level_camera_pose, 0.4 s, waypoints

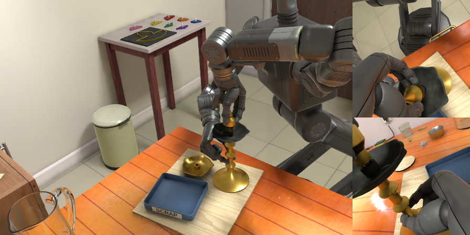R 92 665 799, 58 47 -66, -75 0 -66, 3, tips 16 34 124, 16 59 125, 7 45 63, -10 43 56, -22 42 50. L 99 522 796, -23 91 -34, -54 -41 -73, 29, tips 14 -24 124, 24 -68 125, 7 -69 125, -10 -42 56, -22 -42 51. Base. Camera 758, -5 53 85, 99 10 0
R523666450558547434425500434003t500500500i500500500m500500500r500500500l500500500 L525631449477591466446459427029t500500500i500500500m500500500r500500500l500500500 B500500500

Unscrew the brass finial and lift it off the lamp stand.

R523667450558547434425500434000t500519493i503482493 L524631449515591462533459415014t501486497i499505499m499507498
